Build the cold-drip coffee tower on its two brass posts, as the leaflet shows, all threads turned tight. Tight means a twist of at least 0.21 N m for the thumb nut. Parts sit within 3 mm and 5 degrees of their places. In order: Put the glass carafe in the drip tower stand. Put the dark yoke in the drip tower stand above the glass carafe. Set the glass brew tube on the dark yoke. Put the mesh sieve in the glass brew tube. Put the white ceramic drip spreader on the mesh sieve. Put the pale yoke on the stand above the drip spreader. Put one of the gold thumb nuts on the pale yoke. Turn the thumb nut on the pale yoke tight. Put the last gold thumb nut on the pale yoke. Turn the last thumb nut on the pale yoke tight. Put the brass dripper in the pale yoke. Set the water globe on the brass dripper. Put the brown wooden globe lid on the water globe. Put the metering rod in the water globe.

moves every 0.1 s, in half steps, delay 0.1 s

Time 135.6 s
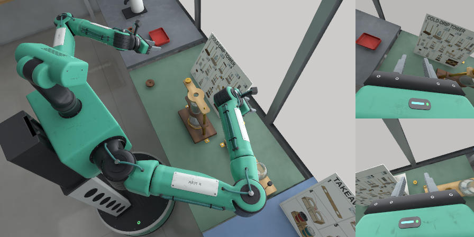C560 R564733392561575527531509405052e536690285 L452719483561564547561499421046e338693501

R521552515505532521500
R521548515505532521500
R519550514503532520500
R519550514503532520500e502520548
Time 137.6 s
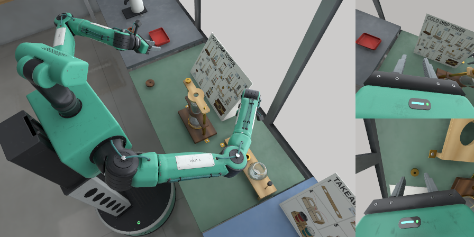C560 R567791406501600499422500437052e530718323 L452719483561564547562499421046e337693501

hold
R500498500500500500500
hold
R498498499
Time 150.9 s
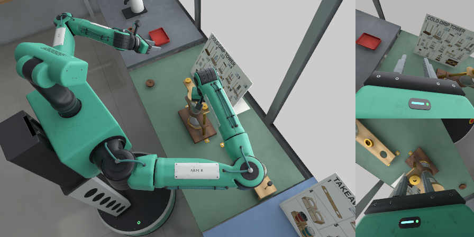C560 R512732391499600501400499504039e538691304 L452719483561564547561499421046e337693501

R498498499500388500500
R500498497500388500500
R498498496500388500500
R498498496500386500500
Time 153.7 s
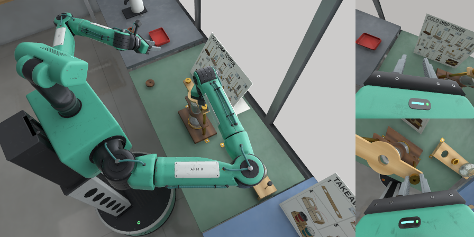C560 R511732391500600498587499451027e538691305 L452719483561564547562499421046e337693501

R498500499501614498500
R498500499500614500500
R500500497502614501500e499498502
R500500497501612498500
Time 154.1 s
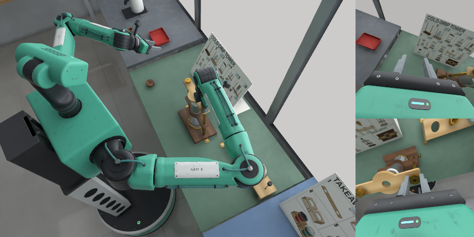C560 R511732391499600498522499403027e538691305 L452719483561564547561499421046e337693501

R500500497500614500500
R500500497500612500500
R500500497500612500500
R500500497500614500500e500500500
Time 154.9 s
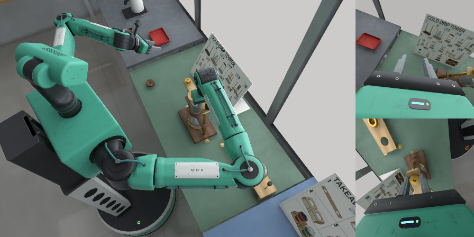C560 R511732392499600500401499486027e538691304 L452719483561564547561499421046e337693501

R501500496501612498500
R501500496501612498500
R499500494501612498500e500498500
R498500496500614500500
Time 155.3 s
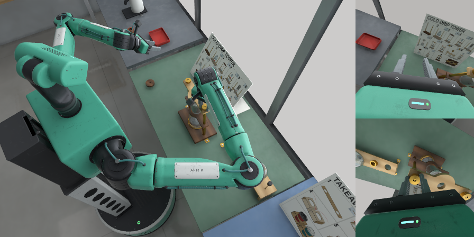C560 R512732392500600500423500564027e537692304 L452719483561564547561499421046e337693501

R498500496502612501500
R498500496502614501500
R498500496500614500500e501502498
R498500496501614498500
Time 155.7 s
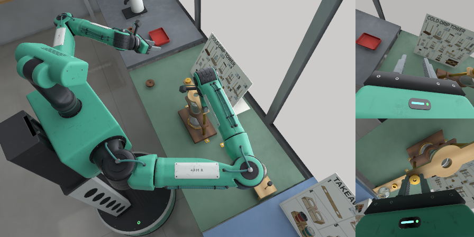C560 R512732391501600500495500600027e537692304 L452719483561564547562499421046e337693501

R498500496501612498500
R498500496503612500500e500498500
R498500496503604500500
R498500496501566498500
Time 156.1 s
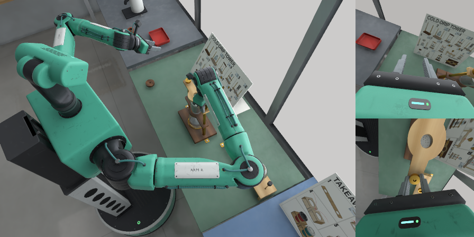C560 R512732391501600500570500572027e538691304 L452719483561564547561499421046e337693501

R498500496500526500500
hold
hold
R498500496500498500512
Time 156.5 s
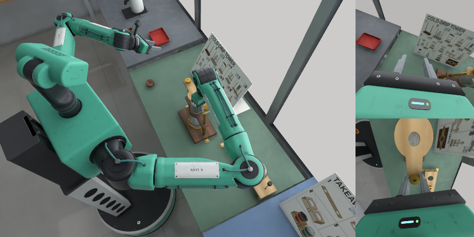C560 R512732391501600499583500556027e538691304 L452719483561564547561499421046e337693501

hold
R498498499
hold
R500496500501492498500
R500498497500454500500
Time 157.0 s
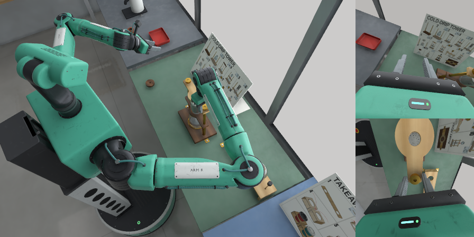C560 R511732391501600499582500557039e538691305 L452719483561564547561499421046e337693501

R500498497500412500500
R500498497500392500500
R498498499500388500500e500496500
R498500499500386500500
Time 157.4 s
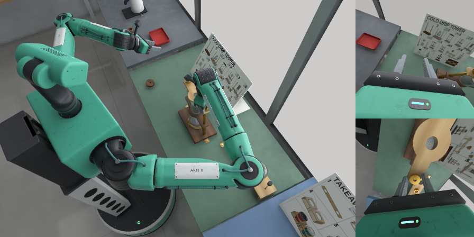C560 R512732391501600500543499590039e538692304 L452719483561564547561499421046e337693501

R498498499500388500500
R498498499500388500500
R500498497500388500500
R500500497498386499500e499498504
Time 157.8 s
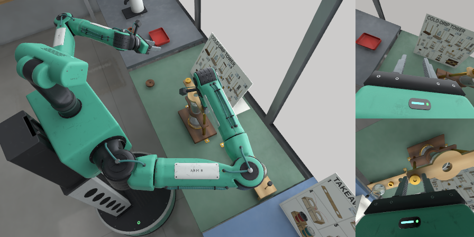C560 R512732391500600501463499593039e538691304 L452719483561564547561499421046e337693501

R498500499498388499500
R498498499500386500500
R498498499499386502500
R498498499498388499500e501496506
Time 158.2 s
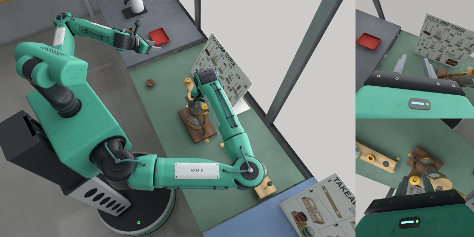C560 R512732391499600501406499534039e537692304 L452719483561564547562499421046e337693501

R498500499500388500500
R500498497500388500500
R500498497500388500500
R497498498500388500500e500496507
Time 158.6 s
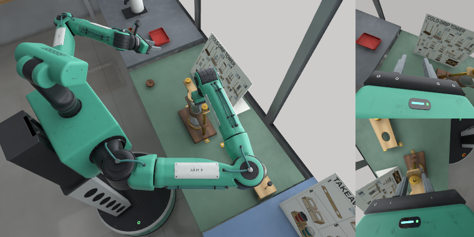C560 R512732391499600500411499455039e538691304 L452719483561564547562499421046e337693501

R497498498500388500500
R500498497500386500500
R500500497500386500500
R500498497500388500500
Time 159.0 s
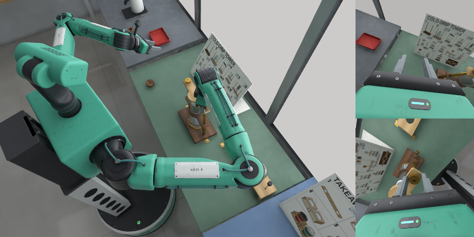C560 R511732391499600499473498404039e538691305 L452719483561564547561499421046e337693501

R500498497500388500500e500494503
R498498499500388500500
R498498499500388500500
R498498496500386500500
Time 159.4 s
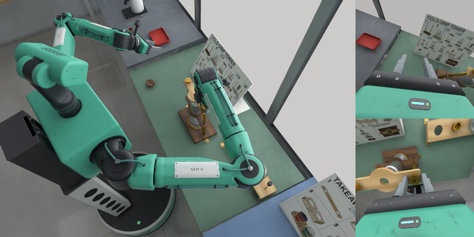C560 R511732391500600498552499415039e538690305 L452719483561564547562499421046e337693501

R500498497500388500500
R500498497500388500500e500498500
R500500497500394500500
R500500497500434500500
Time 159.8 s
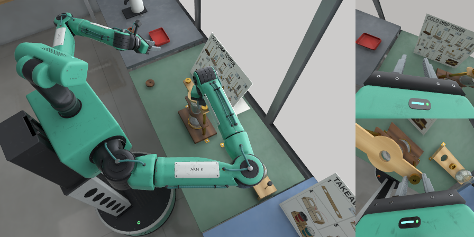C560 R511732391501600498598499481039e538691305 L452719483561564547561499421046e337693501

R498498499502474501500
hold
R500498497
hold
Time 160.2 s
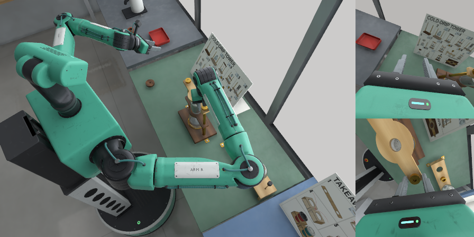C560 R511732391501600499599500512039e538691304 L452719483561564547561499421046e337693501

R500500497500502500479
hold
R498498499
hold
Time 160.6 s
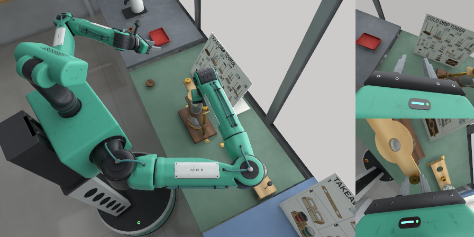C560 R512732391501600499599500511027e538691304 L452719483561564547561499421046e337693501

R498498499500524500500
R498500499500568500500
R498500499500600500500e500498503
R498500499500610500500
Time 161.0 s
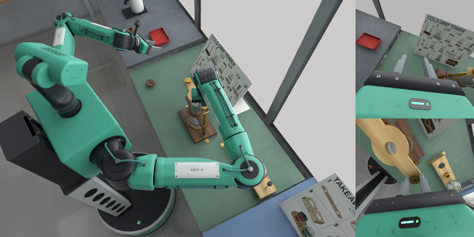C560 R511732391500600499599500488027e538691305 L452719483561564547561499421046e337693501

R498500499500614500500
R498500499501614498500
R500500500501614498500e500500503
R500500500500614500500
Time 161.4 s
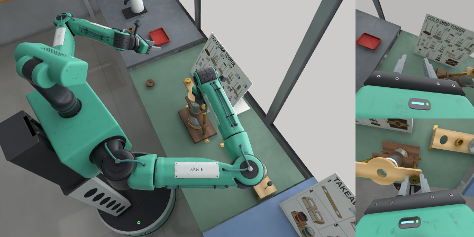C560 R511732391500600499560499420027e537691305 L452719483561564547562499421046e337693501

R501500498500614500500
R501500498500614500500e500498500
R501500498500614500500
R501500498501612498500
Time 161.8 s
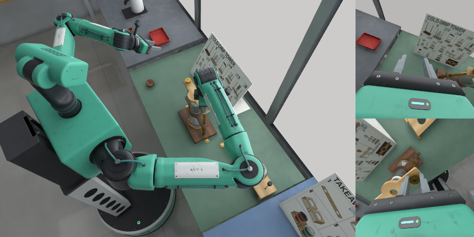C560 R511732392499600499481499402027e538691305 L452719483561564547561499421046e337693501

R501500496501614498500
R501500496500614500500e501498496
R501500496500612500500
R501500496500614500500
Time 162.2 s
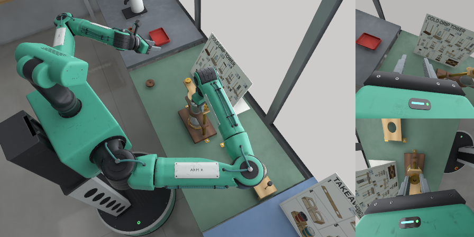C560 R511732392499600500415499447027e538691304 L452719483561564547562499421046e337693501

R501500496500612500500
R501500496500612500500
R499500494501612498500e501498496
R499500494501614498500
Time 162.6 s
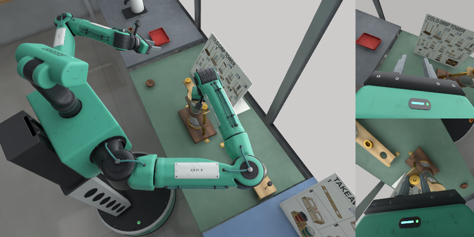C560 R512732392499600500404499527027e538692304 L452719483561564547561499421046e337694501

R499500494500614500500
R499500494500612500500
R498500496502614501500
R496500495502612501500e500496500
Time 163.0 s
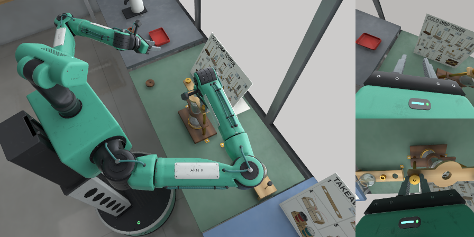C560 R512732392501600500455500589027e538692304 L452719483561564547561499421046e337694501

R496500495502612501500
R496500495502612501500
R498500496501612498500
R497500498501612498500
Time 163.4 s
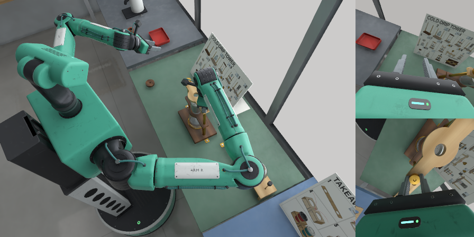C560 R512732391501600500536500593027e538691304 L452719483561564547561499421046e337694501

R497500498501588498500
R497500498503544500500
hold
hold
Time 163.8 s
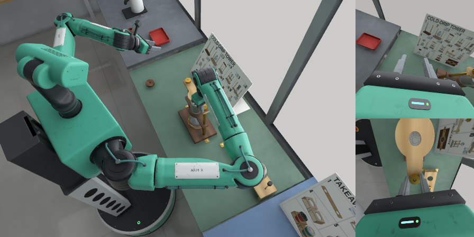C560 R512732391501600499582500557027e537692304 L452719483561564547561499421046e337694501

R497498498500500500512
hold
hold
hold
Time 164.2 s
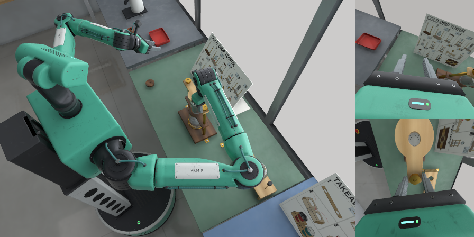C560 R511732391500600499583500556039e537693304 L452719483561564547561499421046e337694501

R501498498500492500500
R501498498500454500500e500494500
R498498499500412500500
R498498499501392498500
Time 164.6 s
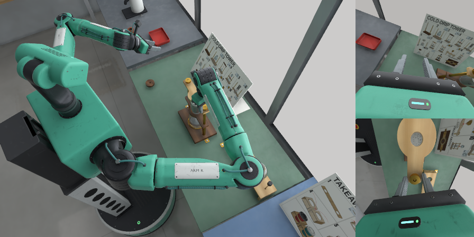C560 R512732391501600500574500567039e537692304 L452719483561564547561499421046e337693501

R500500497500386500500
R500500497500388500500e500494500
R498500499500388500500
R498498499500386500500
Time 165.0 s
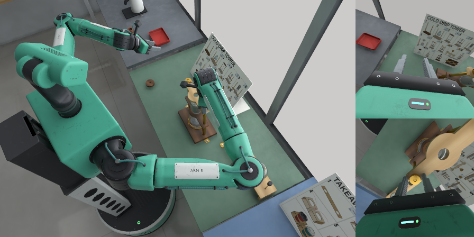C560 R512733391500600501503499600039e537692304 L452719483561564547561499421046e337693501

R500498497498386499500
R500498497498388499500
R498498499500388500500
R498498499500388500500e499498504
